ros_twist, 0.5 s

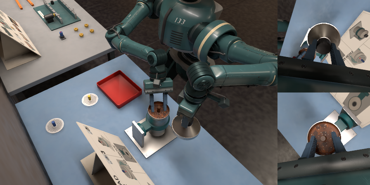R 354 259 174, 22 45 -86, 90 -43 0, 40. L 353 413 285, 0 1 -100, 92 38 0, 35. Base. Camera 723 687 928, -35 -55 -76, -85 53 0

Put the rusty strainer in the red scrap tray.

right_twist: {linear: {x: -0.001, y: 0.000, z: 0.000}, angular: {x: 0.00, y: 0.00, z: 0.00}}
right_gripper: {position: 0.000}
left_twist: {linear: {x: 0.000, y: 0.000, z: 0.000}, angular: {x: 0.00, y: 0.00, z: 0.00}}
left_gripper: {position: 0.000}
cmd_vel: {linear: {x: 0.000, y: 0.000}, angular: {z: 0.000}}
